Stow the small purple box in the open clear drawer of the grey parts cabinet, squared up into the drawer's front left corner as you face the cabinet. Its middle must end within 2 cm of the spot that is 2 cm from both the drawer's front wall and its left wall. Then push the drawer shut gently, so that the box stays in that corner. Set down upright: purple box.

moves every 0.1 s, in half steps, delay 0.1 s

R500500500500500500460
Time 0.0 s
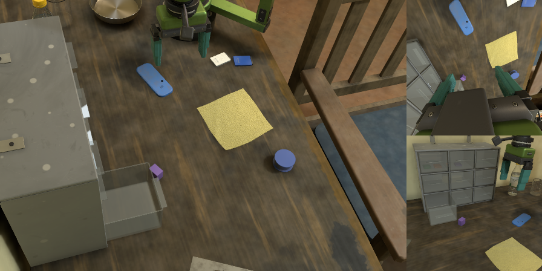C555 R511713448504600492595499530094e517635527

R500502498500496502460
R499506494502488502460
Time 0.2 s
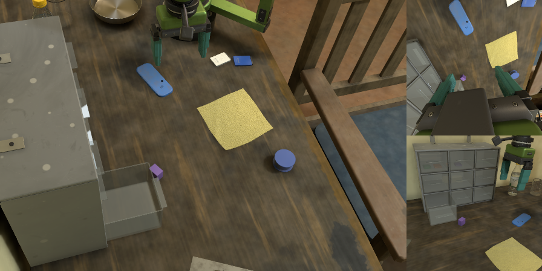C555 R511713448503600492595499531094e517635527

R498512487501480504460
R497514481501472506471
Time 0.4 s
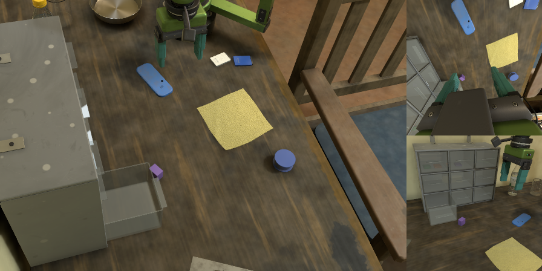C555 R511714447503600493593500536070e517636526

R498518477501466508500
R496518477502464511500
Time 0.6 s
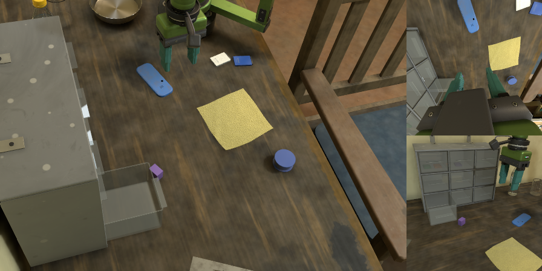C555 R511716445501600494588502547050e517636524

R496518477502462511500
R496520477501462508500
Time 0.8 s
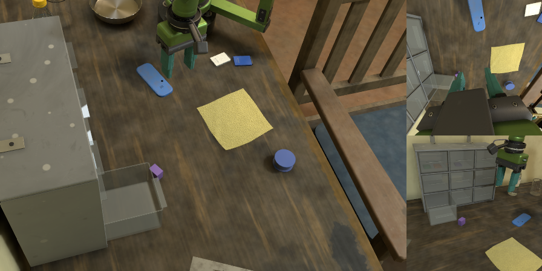C555 R510718443497600495581505559048e517636520

R496520475501464508500
R496520475502464509500
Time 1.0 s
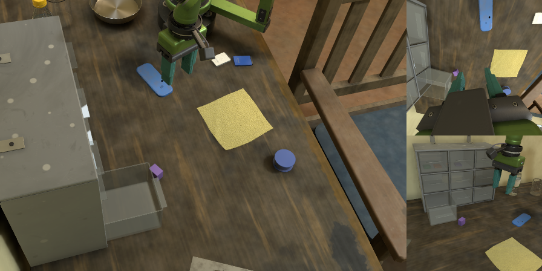C555 R510720440495600494571508570048e517637517

R496518477502464509500
R496518475501464508500
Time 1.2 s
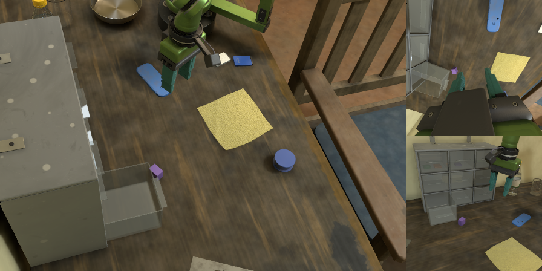C555 R510722437492600495561509579048e516638514

R496518475500464510500
R496520477502464511500
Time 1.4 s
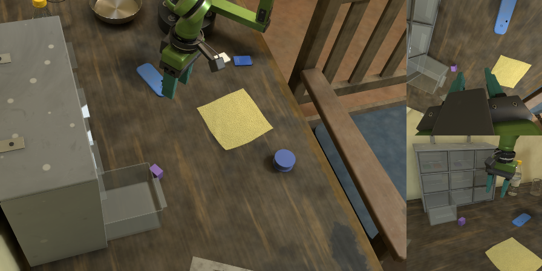C555 R509724434490599494549510587048e516639511

R496520475502462509500
R496518475501462508500
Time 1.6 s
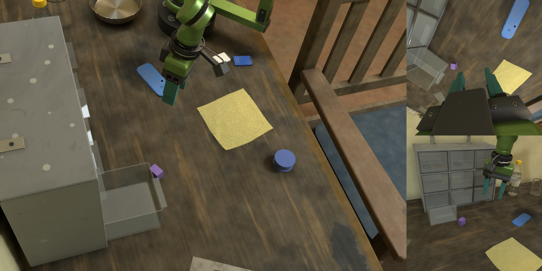C555 R509726432487599493536511593048e516640509

R496518475501464508500
R496520475502464509500
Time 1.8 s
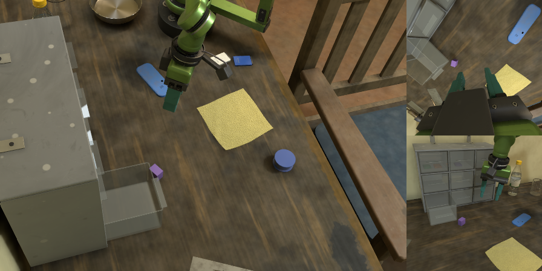C555 R508728429485598491521512597048e516641506

R496518475501464508500
R496518475500464510500
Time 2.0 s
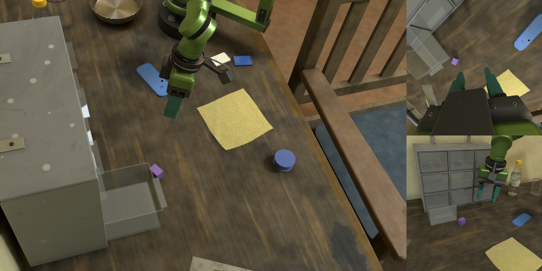C555 R508730426483598490508511599048e516642503

R496518475502464511500
R498520475502464509500
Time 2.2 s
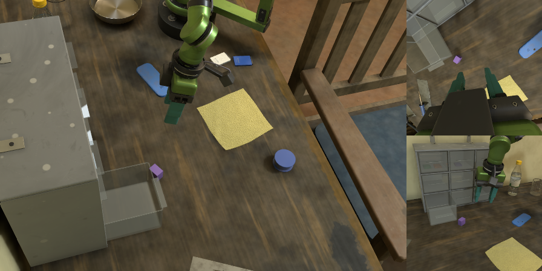C555 R508732424481597488493511599048e516643501

R498518475501464508500
R498518475501462508500
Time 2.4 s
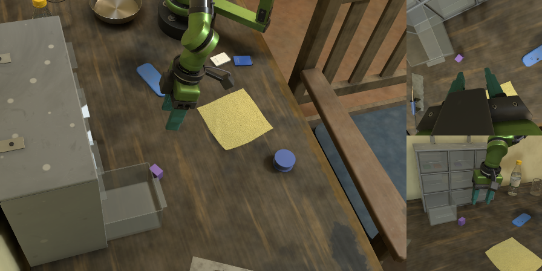C555 R507735421479597486479509597048e516644499

R498518475502462509500
R496520475502464509500
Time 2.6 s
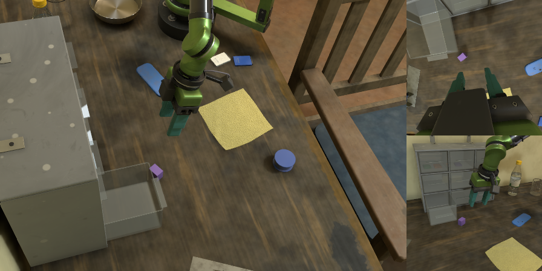C555 R507737418478596484465508593048e516645497

R497522473500464510500
R497524471500464510500
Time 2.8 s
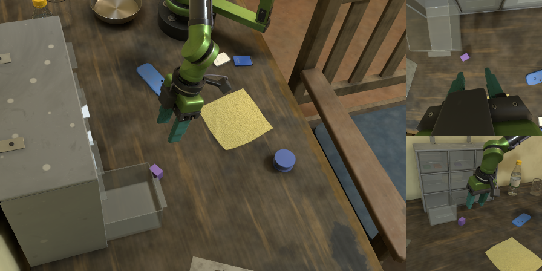C555 R507739415477596481452506588048e515647495

R494534468501464508500
R486550463501466508500
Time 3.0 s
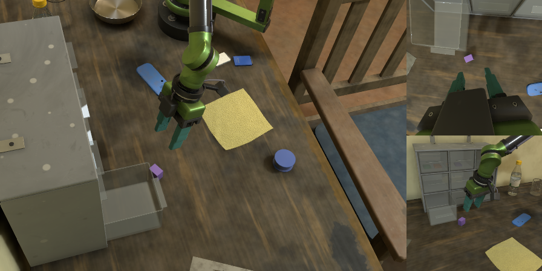C555 R507742412476595478440504580048e515648492

R486552467501474506500
R488540475501482504500
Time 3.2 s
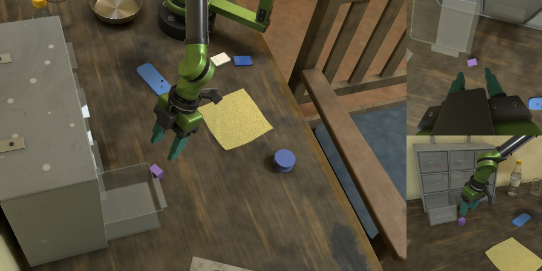C555 R505748408476594476431501572048e514651488

R493524484
R497510493
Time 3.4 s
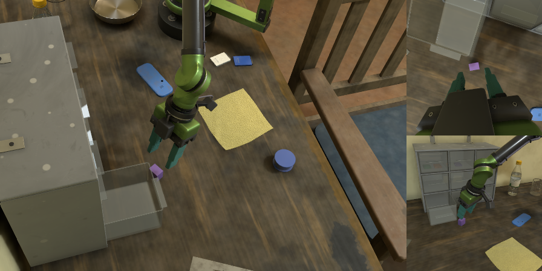C555 R504752406477594475427500568048e513654485

R498502500500500500500
hold
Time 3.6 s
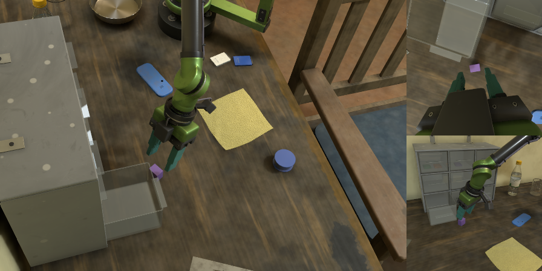C555 R504752405477594475427500568048e513655484

hold
R498508500500498500500
R494524497500496500500
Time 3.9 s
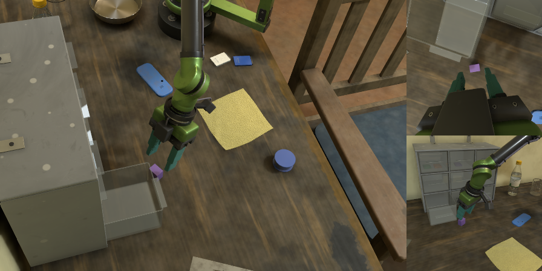C555 R504752405477594475427500568048e513655484

R493536495500494500500
R491538492
